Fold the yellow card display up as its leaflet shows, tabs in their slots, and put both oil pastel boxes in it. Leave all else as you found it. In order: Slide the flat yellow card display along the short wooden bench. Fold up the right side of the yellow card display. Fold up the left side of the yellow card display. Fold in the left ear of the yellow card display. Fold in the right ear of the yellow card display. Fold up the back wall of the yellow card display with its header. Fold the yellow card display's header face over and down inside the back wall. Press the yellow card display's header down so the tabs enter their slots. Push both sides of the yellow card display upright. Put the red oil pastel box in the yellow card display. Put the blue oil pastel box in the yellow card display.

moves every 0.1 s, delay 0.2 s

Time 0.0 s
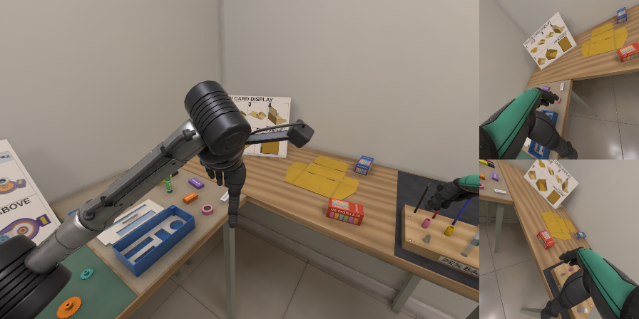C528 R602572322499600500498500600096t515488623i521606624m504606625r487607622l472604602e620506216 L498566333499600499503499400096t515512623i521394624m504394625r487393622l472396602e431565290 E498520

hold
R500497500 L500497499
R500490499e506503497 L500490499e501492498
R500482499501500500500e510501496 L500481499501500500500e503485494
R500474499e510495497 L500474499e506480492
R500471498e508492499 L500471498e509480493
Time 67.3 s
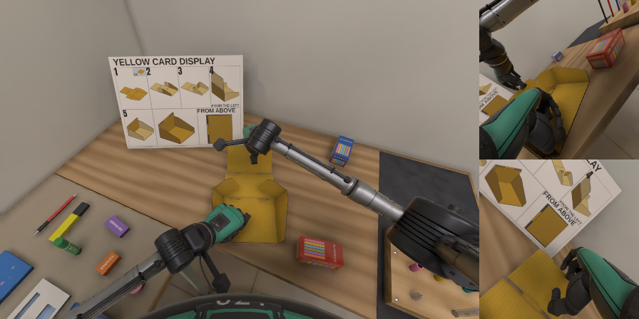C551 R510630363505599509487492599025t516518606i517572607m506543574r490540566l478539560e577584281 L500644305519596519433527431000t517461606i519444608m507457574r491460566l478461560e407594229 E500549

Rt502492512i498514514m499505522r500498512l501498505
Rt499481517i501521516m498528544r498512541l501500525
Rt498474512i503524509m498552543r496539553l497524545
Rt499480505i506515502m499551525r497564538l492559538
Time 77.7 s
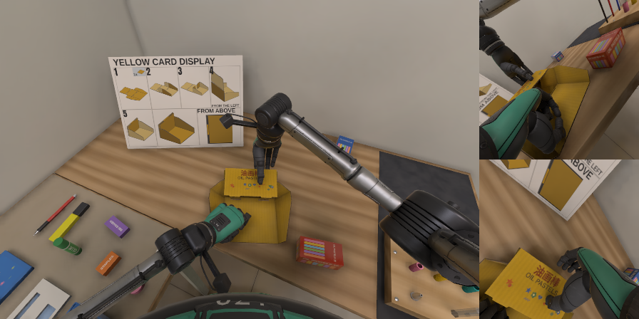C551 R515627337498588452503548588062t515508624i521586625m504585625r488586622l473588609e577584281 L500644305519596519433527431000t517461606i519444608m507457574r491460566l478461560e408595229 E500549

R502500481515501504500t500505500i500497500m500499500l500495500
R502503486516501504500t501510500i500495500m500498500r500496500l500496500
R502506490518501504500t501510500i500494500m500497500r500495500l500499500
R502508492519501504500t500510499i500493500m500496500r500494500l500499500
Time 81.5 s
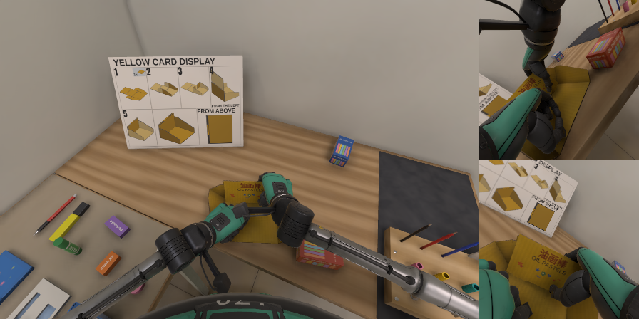C551 R516635328481595526509475596026t516527624i521567625m504569625r488570622l472582609e598590249 L500644305519596519433527431000t518461606i519444608m507457574r491460566l478461560e408595229 E500549

hold
Rr500499500
Lt500507503
hold
hold
Rr500499500
hold
hold
hold
hold
Rr500499500
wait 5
Lt499506504
hold
hold
Rt500504499i500499500m500499500
Lt500506503
Ri500499500m500499500
hold
hold
hold
hold
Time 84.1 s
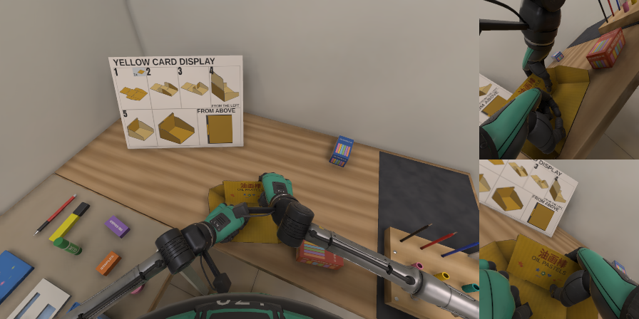C551 R516635328481595526509475596024t516528623i521566625m504568625r488568622l472582609e598590249 L500644305519596519433527431000t517461606i519444608m507457574r491460566l478461560e408595229 E500549

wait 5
R500502503
R500503503
Lt501506503
hold
hold
hold
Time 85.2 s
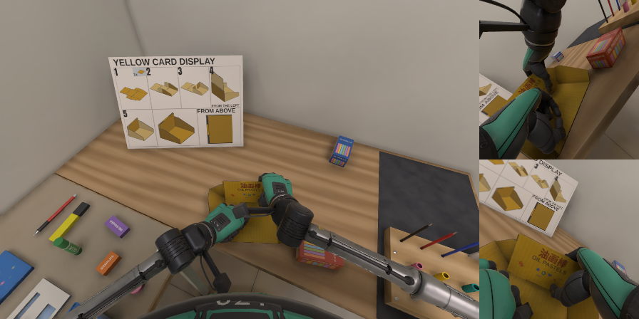C551 R516635328481595526509475596024t516528623i521566625m504568625r488568622l472582609e598591249 L500644305519596519433527431000t518461606i519444608m507457574r491460566l478461560e408595229 E500549

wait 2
R501501503
R501500503t499495502i500499501m500498501r499497500l500497500
Ri500497501m500496501r499495500l500492500
R500501503t499496501i500496500m500496500r500495500l500488500
Rt500505499i500498499m500499499r500495500l500487500
Rt501510498i500498499m500500499l500489500 Lt500506503
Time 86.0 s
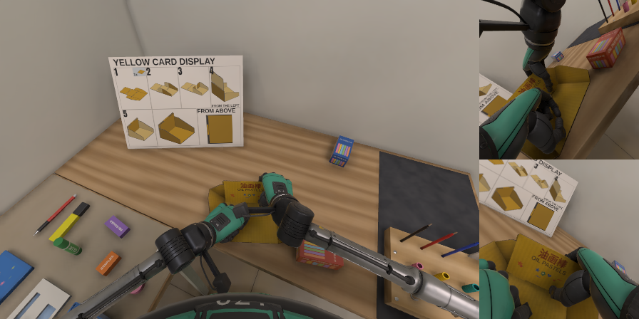C551 R517635328481595526509475596027t515523625i521564626m504565626r487565622l472576609e598591249 L500644305519596519433527431000t518461606i519444608m507457574r491460566l478461560e408595229 E500549

Ri500498499m500500499r500497500l500492500
Rm500499500
hold
Rt500509498i500499500m500499500
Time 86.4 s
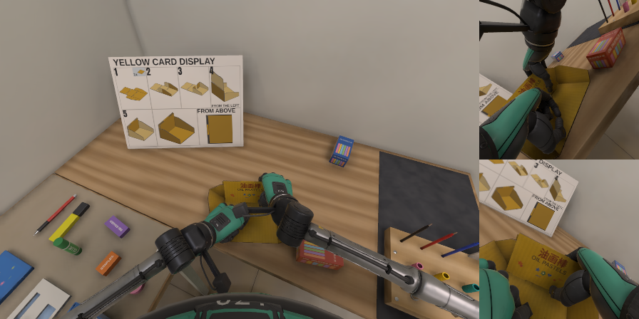C551 R516635328481595526509475596022t515526624i521561624m504564624r487560622l472563609e598591249 L500644305519596519433527431000t518461606i519444608m507457574r491460566l478461560e408595229 E500549

R500501502t500510498i500498500m500499500r500499500
R500502502t501512498i500497500m500498500l501498500
Rt501513497i500497499m500498500r500498500
Rt501514497i500496499m500497500r500497500
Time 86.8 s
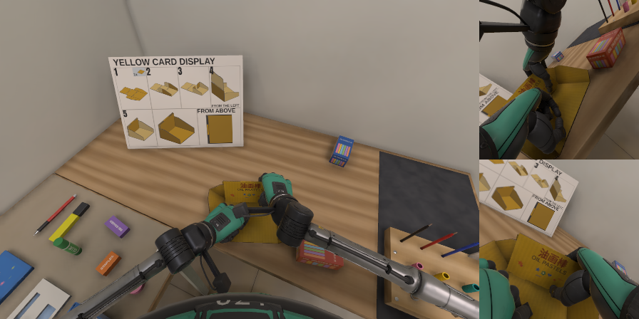C551 R516636328481595526509475596019t515528624i521560624m504563625r487560622l472562609e598591249 L500644305519596519433527431000t518461606i519444608m507457574r491460566l478461560e408595229 E500549

Rt501515496i500495499m500497499r500497499l500498499
Ri500494498r501496499
Rt501517495i499493498m500497499 Lt500506503
Rt501518495
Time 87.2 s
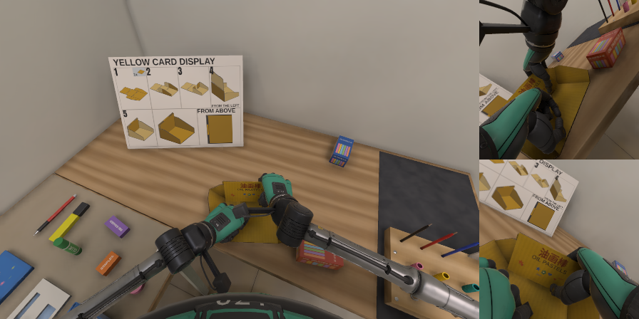C551 R516636328481595526509475596015t515530624i521558624m504560624r487559622l472562609e597591249 L500644305519596519433527431000t518461606i519444608m507457574r491460566l478461560e408595229 E500549

Rt502519494i499493498
Rt502520493i500492497m500497499r500496498
Rt502522493i500491497
Rt502522492
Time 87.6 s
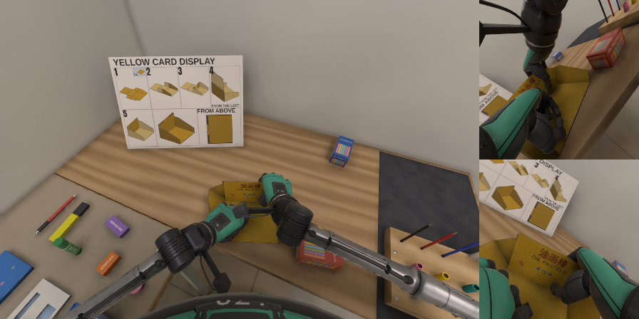C551 R516636328481595526509475596013t515531624i520558624m504559624r488558622l472561609e598591249 L500644305519596519433527431000t518461606i519444608m507457574r491460566l478461560e408595229 E500549

Rt502523492i500490497m500497499
Rt502525491i499489496m501496499
hold
Rt503527490i499488496m500495499
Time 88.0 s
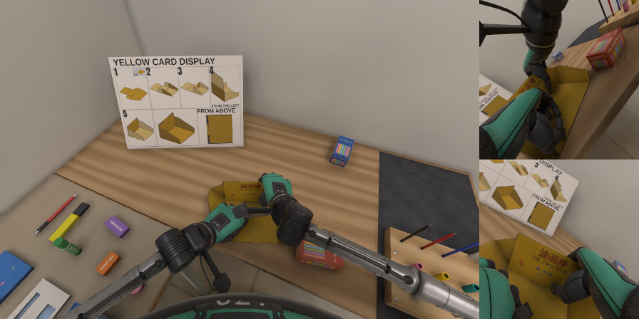C551 R516636328481595526509475596011t515531624i521557624m504558624r487558622l472561609e598591249 L500644305519596519433527431000t518461606i519444608m507457574r491460566l478461560e408595229 E500549

Rt503528489i500487495m500495498l500498500
Rt503529488i500486495m500494498
Rt503530487i499485494m500493497
Rt504532487r500496498l500498500
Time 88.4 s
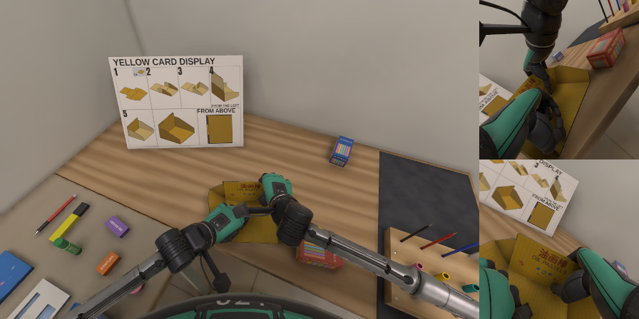C551 R516636328481595526509475596010t515532624i521556625m504557624r487558621l472561609e598591249 L500644305519596519433527431000t518461606i519444608m507457574r491460566l478461560e408595229 E500549

Ri499484493m501493497l500497500
R500499500t504532486i499483493r501496499
hold
R499499499t504533484i498482492m500491496l501496499
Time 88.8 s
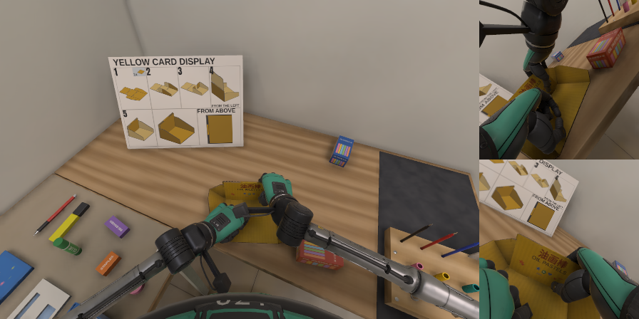C551 R517636328481595526509475596006t515535624i522555625m504556624r487557621l472560609e598591249 L500644305519596519433527431000t518461606i519444608m507457574r491460566l478461560e408595229 E500549

Rt505534483i499481491r500495498 Lt500505503
R499500500t505535482i500480491
Rt505536481m500491496 L500500501500500500500
Rt505537481 L499500500
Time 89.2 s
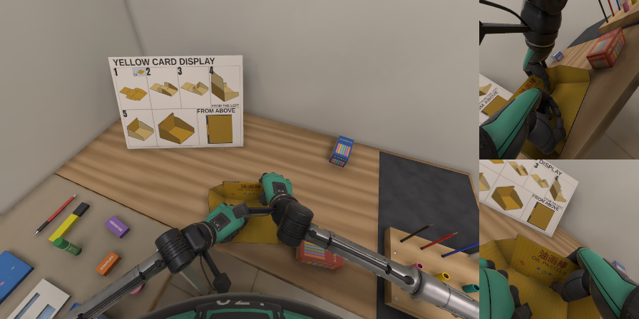C551 R517636328482595527509475596005t515535624i523554625m504555624r488556621l472558609e598591249 L500644305519596519433527431000t518461606i519444608m507457574r491460566l478461560e408595229 E500549

Rt506539479i500480490m501491496 L498498500501499497500
Rt506539479i500478489l500499500 L490487503497497493500t500501501
Rt506540478m501491496 L483472509493494489500t500501500
L482462515490491488500t500498499
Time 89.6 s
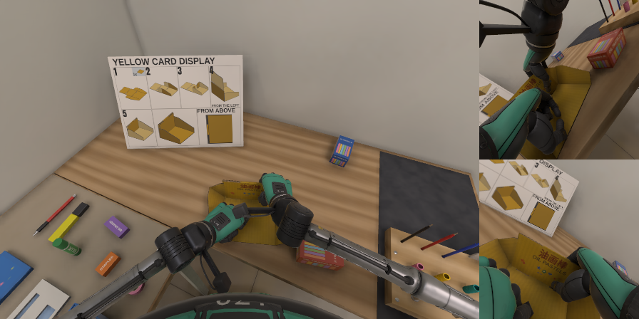C551 R516636327481595526509475596004t515535624i519555625m504554624r487555620l472556609e598591248 L500643305520596518434527430000t518465608i519444608m507457574r491460566l478461560e406593228 E500549

L485462518487490490500t500497498
L493464523484489494500
Rr500498500l501498500 L501467528483488498500t500498499
L511474530484488501500
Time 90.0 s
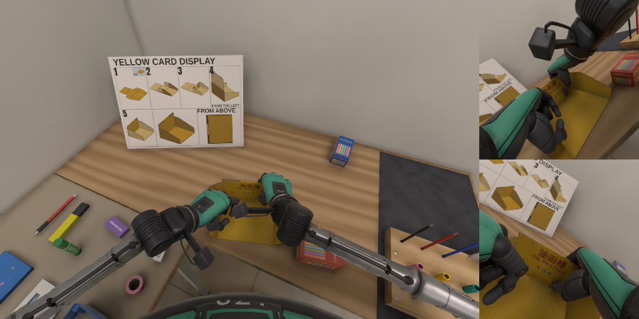C551 R516636328481595526509475596004t516535624i522554625m504554624r488554620l472556609e598591248 L494628311532594507447524419000t518463607i519444608m507457574r491460566l478461560e401590234 E500549

L518484530486488503500
Ri498477489r501497499 L527495529490489504500
L530501526494490504500
L521503516
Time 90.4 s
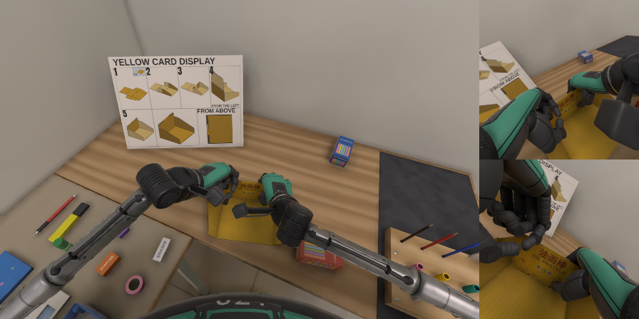C551 R516636327481595526509475596004t516535624i522554625m504554624r487554621l473555609e597591248 L498620322531595492462505408000t518462607i519444608m507457574r491460566l478461560e416597249 E500549

L509501506
Rt504540478i499476488l500499500
hold
L499500499500500500500
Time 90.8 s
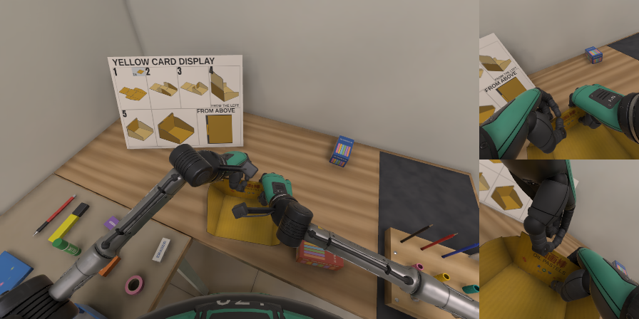C551 R516636327481595526509475596004t516536624i520555625m504554624r488553621l473554609e597591248 L505620328529595491468500405000t518462607i519444608m507457574r491460566l478461560e423598254 E500549

hold
Rr500499500l500498499 L500500501500501500500
L501500502500504500500
L501500504500507501500
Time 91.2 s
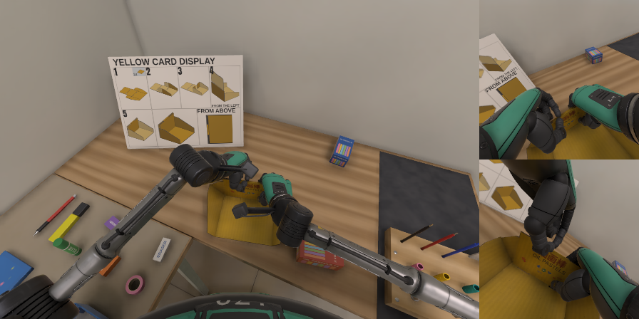C551 R516636327481595526509475596004t516536624i522555625m504554624r488553621l473554609e597591248 L505620328529595491468500405000t518462607i519444608m507457574r491460566l478461560e423598254 E500549

L501499504500508501500
L501501503499506500500
L501503501499503500500
Rt503540478i498476487r500498500l502499500 L500505500500501500500
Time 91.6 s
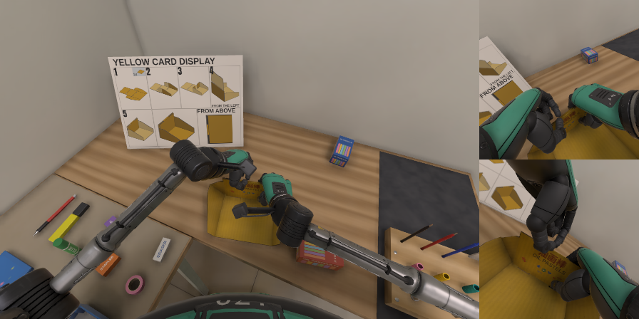C551 R516636327481595526509475596004t516536624i522555625m504554624r488553621l473553609e597591248 L506620329527595488460500408000t518462607i519444608m507457574r491460566l478461560e422597257 E500549

L500506500
L499506500
L500506500
Rr500497499l500499499 L499507500
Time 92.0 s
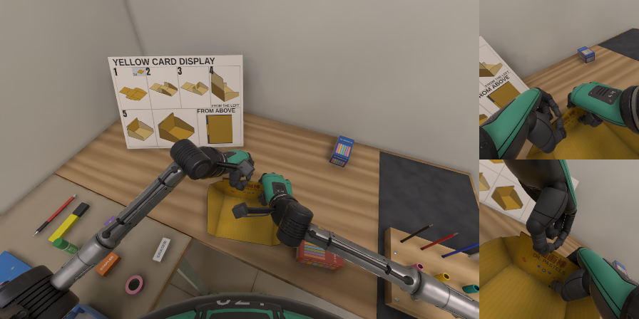C551 R516636327481595526509475596004t516536624i520555625m504554624r488553622l474554609e597591248 L506622329527595487458500409000t518462607i519445608m507457574r491460566l478461560e422597257 E500549

L499509499i499499501
L499510499
R500500500 L499499500500500500500t500498498i500500501l500500499
L499499500499500501500t500495497i500502501m500500498r499499498l500500498
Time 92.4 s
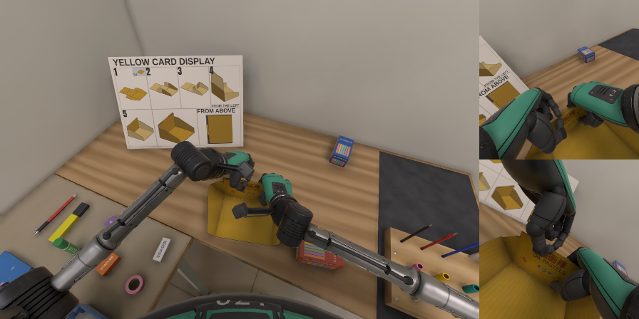C551 R516636328481595526509475596004t516536624i520555625m504554624r487553622l473554609e597591248 L506623330528595488458501409000t518463607i519445606m507457574r491460566l478461560e422597257 E500549

L499500500t500496498m500500497r500500497l501500497
Lm500500497r500500497
Lm500500497r500500497l501499498
Lm500500497l500499498
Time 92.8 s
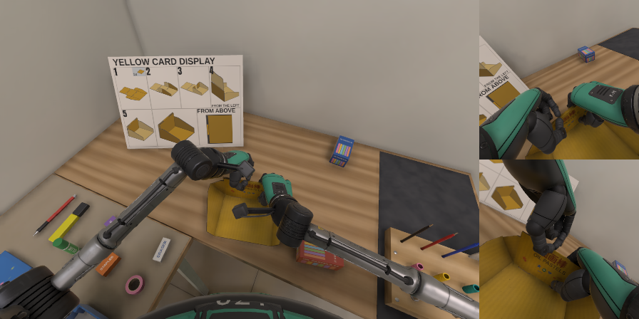C551 R516636327481595526509475596004t516536624i520555625m504554624r487552622l473553608e597591248 L506623329527595487458500409000t518462606i519445607m507457572r490460564l479461558e422597257 E500549

Rt501529487i499482492m500494498r500498500l501500500 Lm500500497r500499498
Rt500509497i500495498m500498499r500499500l501500500 Lr500499498l500499498
Rt499500500i498500500m500501500r500501500l500501500
Rt498500500i496502500m500502500r500502500l499501500 L500502499m500500499
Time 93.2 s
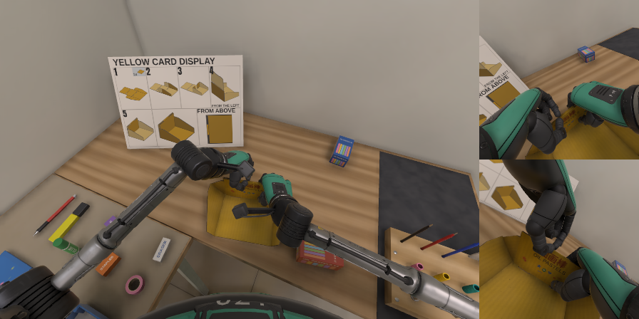C551 R517636328482595526509475596004t518535624i525554625m504553624r487552622l474554608e597591248 L506623329527595487458500409000t518463606i519445607m507456568r490459561l479460555e422597257 E500549

Rt499499500i499502500m500502500r500502499l499502500 Lr500499499
Rt499500499r500502500l500502500 Lt500496498m500499499
Ri499501500 L500502500
Rr500501500 Lm500500499l500500499
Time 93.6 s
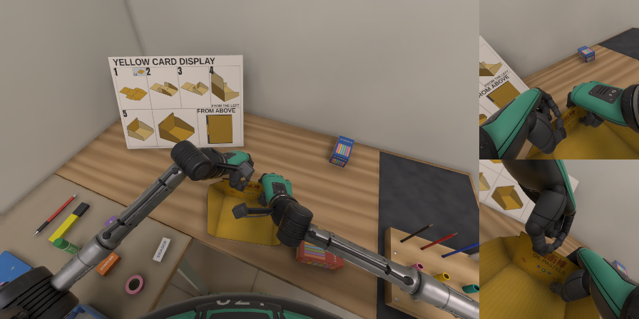C551 R516636327481595526509475596010t517532625i521558625m504556624r487554621l473555609e597591248 L506623329527595487458500409000t518462606i519445607m507456567r490458560l479459554e422597257 E500549

L500503500
L500504500
L500505500
L500506499
Rt499501499 L500507499
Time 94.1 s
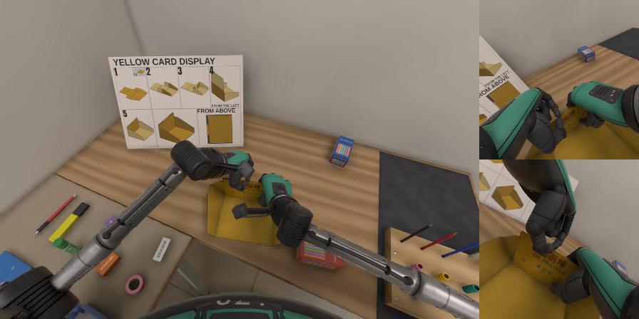C551 R516636327481595526509475596011t516532624i520558626m504556624r487556621l473557609e597591248 L506623330527595488458500409000t518462606i519445606m507456566r490458559l478459553e422597257 E500549

L500508499m500500501l500500501
Rt500502499 L500509499i500501501
Rt499504500i500497499m500501501r500499500l499500501 L500510499r500501501
Rt500509498i500495498m500500501r500497500l499498501 L500510499m500500501l501501501
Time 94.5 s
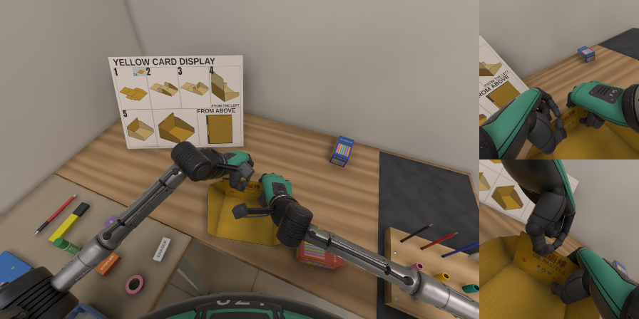C551 R516636328481595526509475596010t516532623i520558626m504557624r487556621l473557609e597591248 L506623330527595488458500409000t518463606i519446605m507456567r490458559l478459554e422597257 E500549

Rt501514496i500492497m500498499 L500500501500500500500m500500502
L500500500499500500500r500500501
Ri500492498m500498499r501497499 Ll500500501
hold
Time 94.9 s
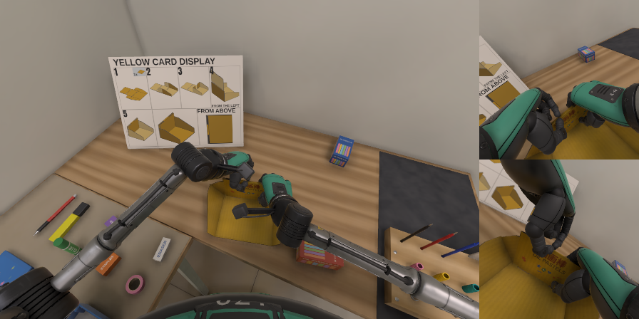C551 R516636327481595526509475596006t516536623i521557625m504556624r487554622l472555610e597591248 L506623330527595488458501409000t518463606i519446606m507456568r490459560l479460555e422597257 E500549

hold
Rt501512496l500499500
Rt501512497m500498500
Rt500507498i499495498m500499500r500499499 L500502499t500495497
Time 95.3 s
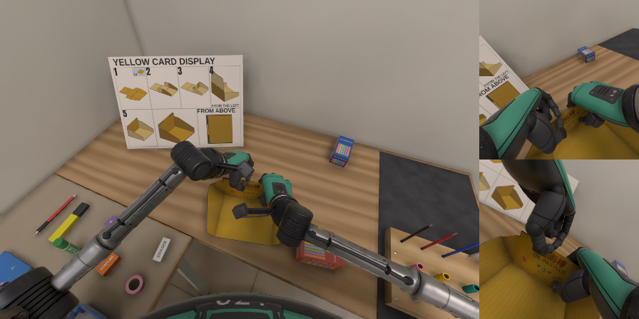C551 R516636327481595526509475596006t516535624i521556625m504555625r488553622l472554610e597591248 L506623329528595487458500409000t518463606i519446606m507456569r490459561l479460556e422597257 E500549

Rt500505499i500496499m500500501 L500503499
Rt500503499i500497499m500501500 L500504499
Rt500502499i500498499r500499500 L500505499499500501500
Rt500502500r500501500 L500506499m500500499l500500499
Rt500502500 L500507500i500501502r499500499
Rt500501500i500498500 L500508500
Lt500496499i500502501
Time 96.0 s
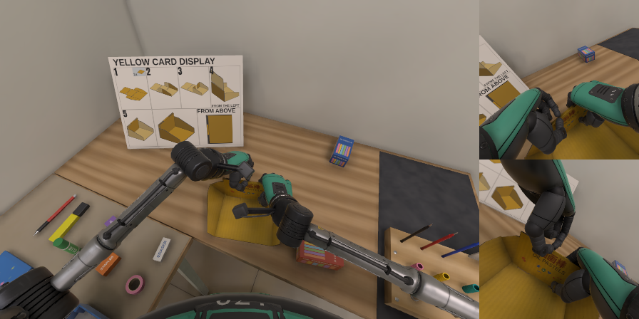C551 R516636328481595526509475596007t516534624i521557625m504556625r487554622l472554610e597591248 L506623329527595487458500409000t518463606i519446605m507456568r490459561l478460555e422597257 E500549

Ri500498500 L500509499t500495498
L500510499t500494498i500502501
L499511499i500503500m500500499r500500499
L499511499t500493497l501499499
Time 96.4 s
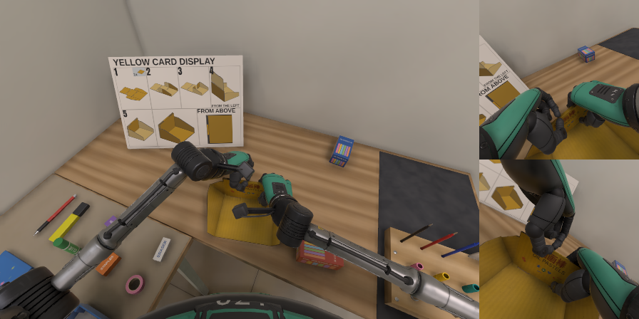C551 R516636328481595526509475596008t516534624i521557626m504556625r487555621l472554610e597591248 L506624330527595488458500409000t518463606i519446604m507456568r490459560l478460555e422597257 E500549

L499512499t500492497i500504501r500499499
L499512499t500491496m499500499r500499499
Li500504501
Rt500501500 L500500500t500490495r500500499
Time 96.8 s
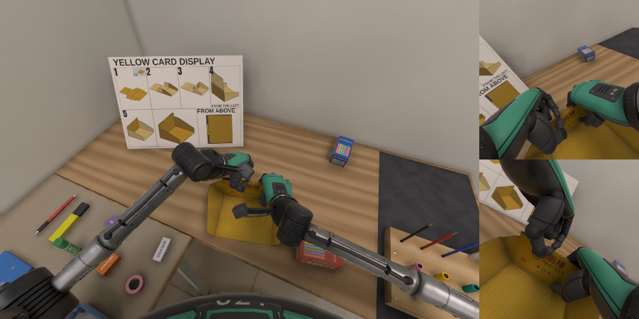C551 R516636328481595526509475596008t516534624i521557626m504556625r487555621l472554610e597591249 L506624330527595488458500409000t519464606i520447603m506456567r490458559l479459554e422597257 E500549

Lt500489495i500505501m500500499l500500499
R500500501 L500501501500500500500i500504501r500500499
Rt500501500 Lt501489494i501505499m500499499
Ri500499499 Lm500499499r500499499
Lt501488493i501506498m500499499r500499498l500499499
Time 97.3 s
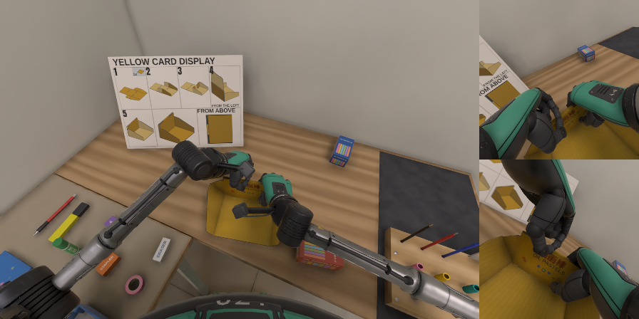C551 R516636327481595526509475596008t515533624i521557626m504556625r487555621l472554610e597591248 L506623330527595487458500409000t518462606i520449604m506456565r490458558l478459553e422597257 E500549

Rt500501500i500499500 L499501499t500492495i500503500m500500498
Rt500499500i500499500 L497496499t500494497i499501501l500499499
R500497500i500501500m500501500r500501500l500501500 L490492500t500495498i499500502m500500499
R500492500t500498500i500502500m500502500r500502500l500502500 L480488501t499497499i499500502
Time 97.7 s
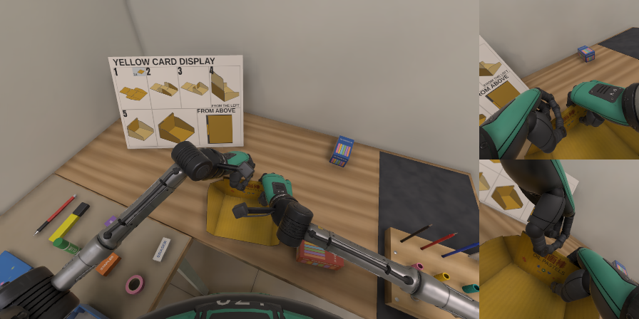C551 R516636328481595526509475596009t515533625i521557626m504556625r487555621l472554610e597591248 L506623329527595487458500409000t518461606i520449604m506455564r490457557l478458552e422597257 E500549

R500484500t500498500i500503500m500503500r500503500l500503500 L468488499t499502500i499496502m500501511r500502509l501503508
R500474500t500497500i500503500m500503500r500503500l500504500 L457493498i499496502
R502466498t500496500i500506500m500505501r500508500l500508500 L453500496t500501500
R507461495t500496500i500507500m500507501r500509500l499511500 L455507494500499499500
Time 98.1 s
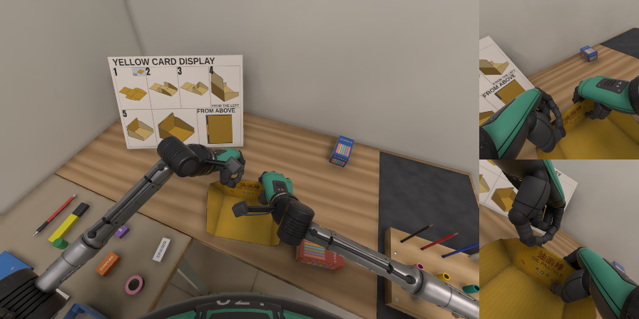C551 R516632327481595526509475596013t515531625i521560626m504559625r487557621l472556610e598590249 L496619329527596487458500409000t517461606i519446607m506457569r490459562l479460556e413594254 E500549

R517466489t500502500i500501500m500501501r500503500l500505500e521483499 L463511492500499498500
R533481481m500499500 L472512490501499496500
R544498475498498502500t500507500i500494500m500495500r500495500l501496500 L479512489501498494500r500501501
R546512473495495507500t500510498i500494499m500497499 L483513489501497493500
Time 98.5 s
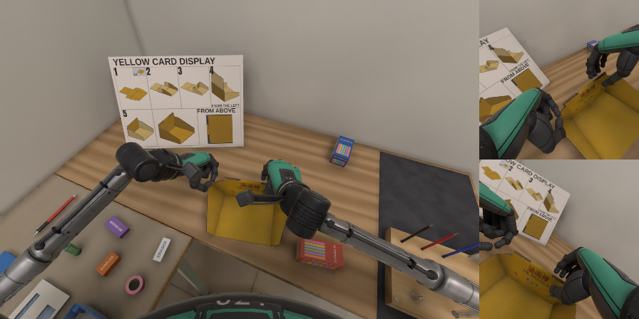C551 R521617325481595527509475596020t515529625i521565626m504563626r487564621l472565610e607583247 L480622327529595488459501409000t517462606i519444608m506457574r490459565l479461559e402589244 E500549

R540520474492493512500t500503500i500497500m500498500r500499500 L484515489501497493500
R533527477489491516500t500504499i500496499m500498499r500497500l500497500 L485518490501498493500
R524532483490492515500t501513495i499492497m500496498 L488524493501498492500
R512536491495495511500t500501500i500498500m500499500 L495533496500499491500
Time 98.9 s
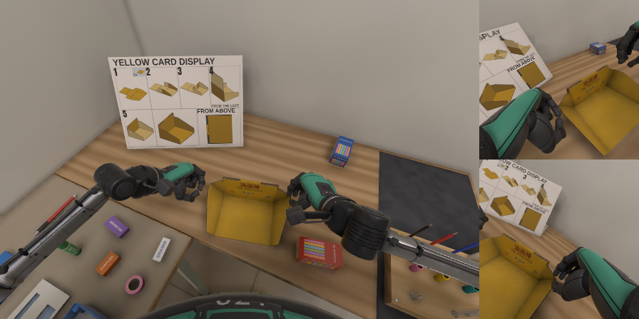C551 R538623314469593518505483598008t515536624i521559626m504560625r487560621l473562610e624559237 L472627322538592491463506407000t517462606i519444608m506457574r490460566l479461559e396586234 E500549

R501534497498498506500t501507498i500496499m500498500 L503534498499499492500
R492523501t502513495i500492497m500497499 L511523498499500495500
R488510502t499495502i500502501m500500501 L515510497
R486503500500500498500m500501501 L517502497500500501500
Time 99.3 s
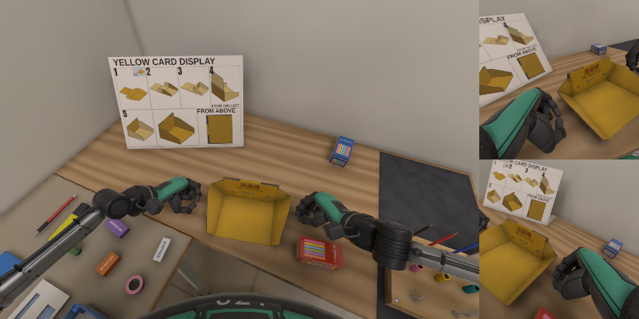C551 R541636309455589508500491600000t516543622i521554624m504557625r487558621l473560610e624560235 L472639320549587491465510407000t517462606i519444608m506457574r490460566l479461559e398587231 E500549

R485500497 L518498496500500503500
R484497496500500497500t500497501i500501500e494511505 L517495497501500506500
R484496496500500497500 L515494497501500507500
R485496497499500496500 L514494497502500507500
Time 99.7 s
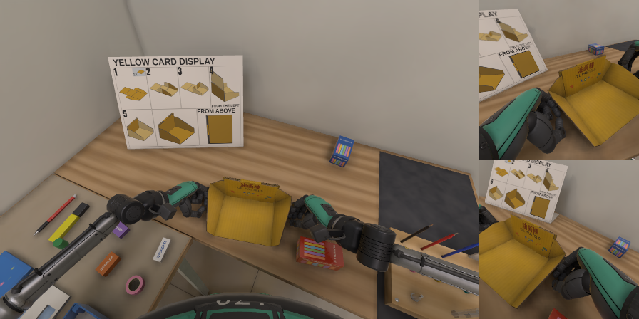C551 R536637309457590508500491600004t514537624i521556625m504557625r487558621l473560610e621566236 L479640319547588491465509407000t517462606i519444608m506457574r490460566l479461559e402591231 E500549

R488497497499500496500i500502500 L511495498501500506500
R493498499
L502499499500501502500i500500499
hold
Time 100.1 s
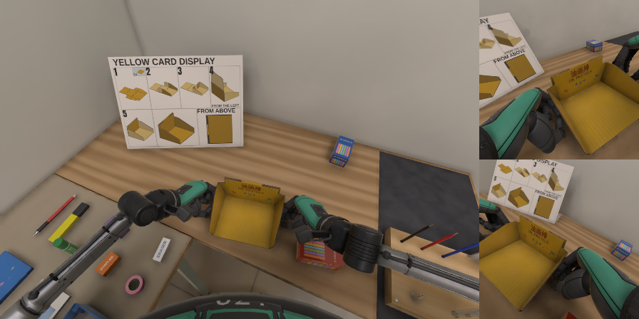C551 R531636308462592508500492600005t515537625i521556625m504557625r487558621l473560610e619570237 L483638319539592493465508407000t517462606i519444608m506457574r490460566l479461559e406594231 E500549

Ri501501501
hold
R498500500i501501501 L502499500
R496499500 L503499500501500501500i500501500
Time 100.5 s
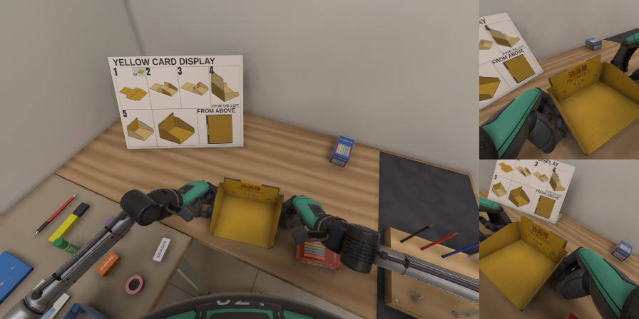C551 R530636308462592508500491600005t515537625i521557625m504557625r487558621l473560610e619570237 L483639318538592492464507407000t517462606i519444607m506456574r490460566l479461559e406593231 E500549

R495499500499499499500 L505499500
R494499500 L505499499501501502500
R494499500500499498500i500502500 L506499499
R494499500500500498500 L506499499500501502500
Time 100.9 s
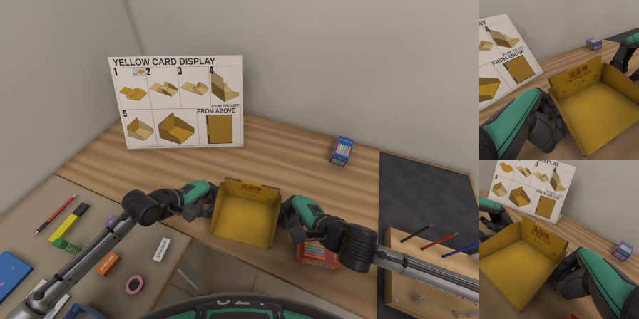C551 R529636308463592507499492600005t515537625i521557626m504557625r487558621l473560610e618571238 L484638318538592493464508407000t517462606i519444607m506456574r490460566l479461559e407594231 E500549

R494499501 L506499499i500500501
R494499501499500499500 L506499499501500501500
R493498500 L507499499501500501500
R500500499i501505501 L500500499500500500500
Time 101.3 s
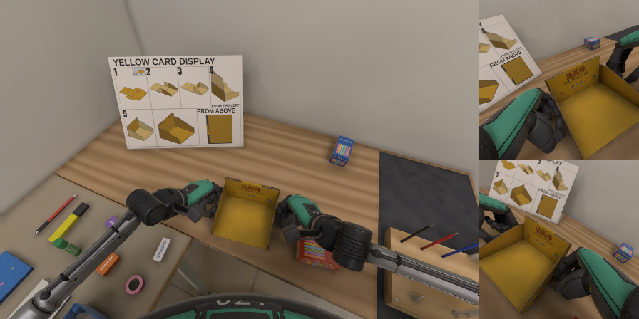C551 R528636308465593507499492600004t515537625i521555625m504557625r487558621l473560610e617573239 L485638319535593494463507407000t517462606i519445607m506456574r490460566l479461559e408595232 E500549

hold
Ri502506502 Li499498501
Ri501504502
hold
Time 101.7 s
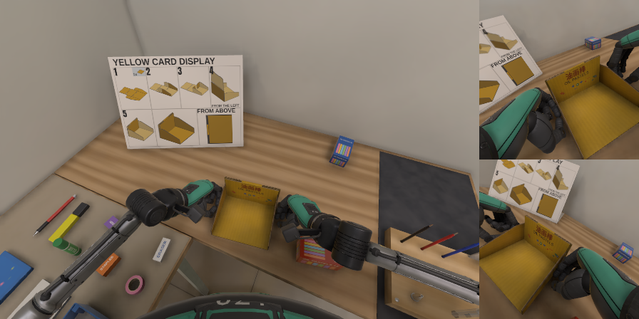C551 R528636308465594506499493600005t515537625i521557625m504557625r487558621l473560610e617573239 L485638318535593494464508407000t517462606i519445608m506456574r490460566l479461559e408595231 E500549

hold
R503500499 L497501500500501501500i500499500
R507500498 L493501501
R514497500 L486497503
R520490504i499498499 L482489505i500501500
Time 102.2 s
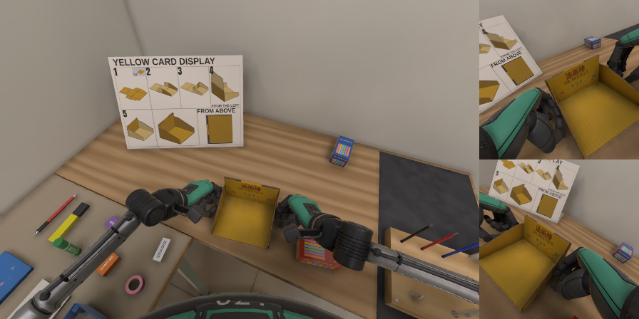C551 R529636308465593506499493600007t515537625i522560627m504557625r487558621l473560610e618571238 L484638319534594494463507407000t517462606i519444608m506456574r490460566l479461559e407594232 E500549

R524477509i499497499 L482474508
R524466514 L486461509
R525462523 L490454509
R527464532500500499500t500498500i500501500m500502500r500502500l500502500 L498455505500502500500t500503500i499497500
